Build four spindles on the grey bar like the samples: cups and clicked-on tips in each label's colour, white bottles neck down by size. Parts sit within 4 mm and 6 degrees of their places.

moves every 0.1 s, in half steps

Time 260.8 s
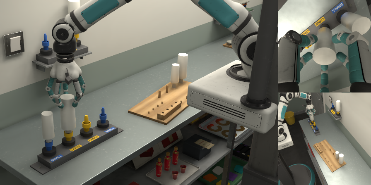C525 R442667580500600500423500564060t500462647i536488647m522531647r477531647l463488646e531554582

R503494500
R503474500
R503450502
R512438511
R521438526t500501500i499500500m499499500r501499500l501500500
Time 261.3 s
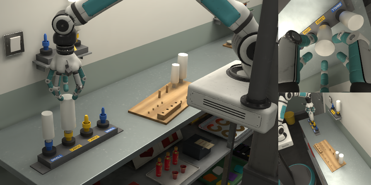C525 R443659581500600500423500564060t500462647i537488646m522531647r477531647l463488646e534550583

R540454550r501498500l502500500
R556474572t500507498i491503497m494492497r506492497l509503497
R564492584500502500500t500501500i498501500m499499500r501499500l502501500
R566502585500504500500t500505498i494502498m496495498r504494498l506502498
R566508585500504500500t500498501i503499501m502503501r498503501l497499501
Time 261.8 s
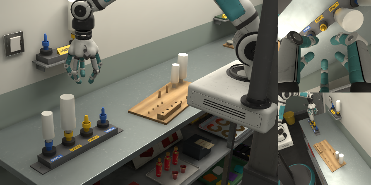C525 R457653600499600500424500565051t500466646i532490645m519527645r481526646l468490645e546540590

R566508585501504498500i502499501
R568508586501504498500
R566510585l498499501
R566510585500502500500
R566508585500504500500
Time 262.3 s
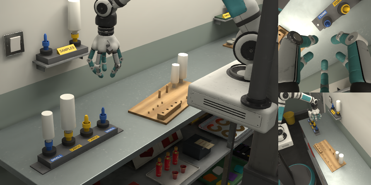C525 R474656624500600499426500567055t500465646i534489646m521529646r479529646l466489646e555536598

R568508586
R566510585501502498500
R565508587501504498500
R565508587
R566510585502502501500
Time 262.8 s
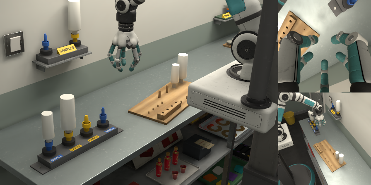C525 R492659648500600499428500569055t500465646i534489646m521529646r479529646l465489646e561534606

R566510585
R566508585501502498500
R566510585501504498500
R566510585
R566510585501502498500
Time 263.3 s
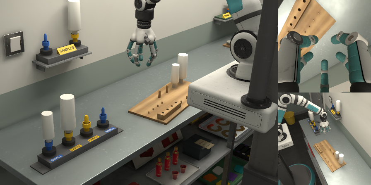C525 R510662672500600499430500571055t500465646i534489646m521529646r479529646l465489646e566535616

R566510585501504498500
R565508587502504501500
R566510585
R566510585501502498500
R564510584501504498500
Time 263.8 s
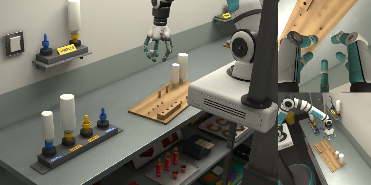C525 R528665696500600499431500573055t500465646i534489646m521529646r479529646l465489646e571540628

R564510584
R564510584502504501500
R564514584502506501500
R562526580501504498500
R556538572
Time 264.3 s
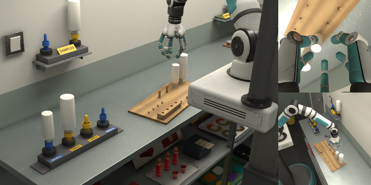C525 R545670720500600499434500575055t500465646i534489646m521529646r479529646l465489646e576549642

R539548552
R522550527
R510534507
R503514500
hold
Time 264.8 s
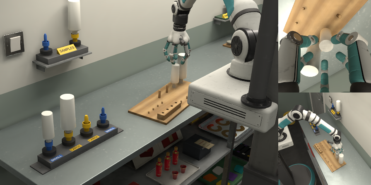C525 R551681728500600500434500575055t500465646i534489646m521529646r479529646l465489646e577557650

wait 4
R500498497
hold
R500498497
hold
hold
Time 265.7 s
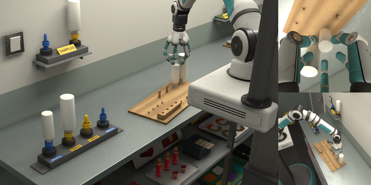C525 R551681727500600500434500575055t500465646i534489646m521529646r479529646l465489646e576557650

R500512497
R498526496
R497532498
R498530499t500501500i499500500r500499500l501501500
R501524498t500505500i496501500m498497500r502497500l504502500
